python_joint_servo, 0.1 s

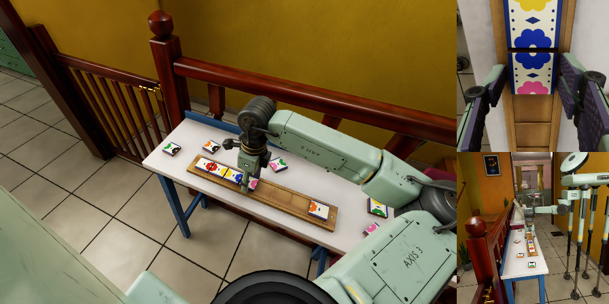R joints 35 86 -85 126 -90 97 -4, 572 179 35, 0 0 -100, 100 9 0, 56. Torso joints 568. Base. Camera 223 41 571, 57 35 -74, 52 -85 0
arm.servo_j([0.613, 1.500, -1.479, 2.199, -1.578, 1.689, -0.076])
arm.gripper.move(0.056)
torso.move(0.568)
base.move(0.000, 0.000, 0.000)

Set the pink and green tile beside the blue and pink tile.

arm.servo_j([0.613, 1.504, -1.472, 2.199, -1.571, 1.693, -0.075])
arm.gripper.move(0.065)
